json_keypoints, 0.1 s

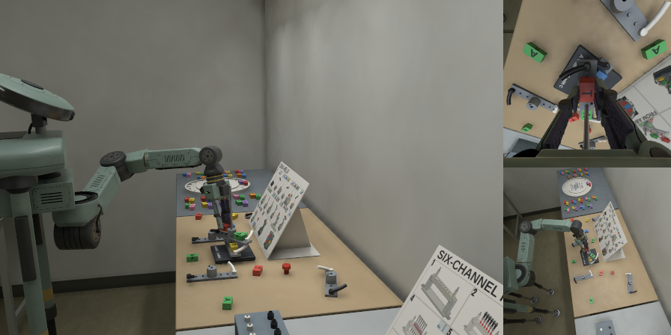R 708 81 965, 10 -19 -98, 90 44 0, 23. Base. Camera 252 -1384 1478, 35 91 -20, 93 -37 -2
{"arm": {"points": [696.1, 104.4, 1081.9, 688.5, 71.8, 964.7, 727.1, 90.9, 964.8]}, "base": [0.0, 0.0, 0.000]}

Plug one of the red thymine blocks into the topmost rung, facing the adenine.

{"arm": {"points": [695.3, 104.2, 1073.0, 697.9, 76.6, 955.8, 716.1, 85.7, 955.8]}}
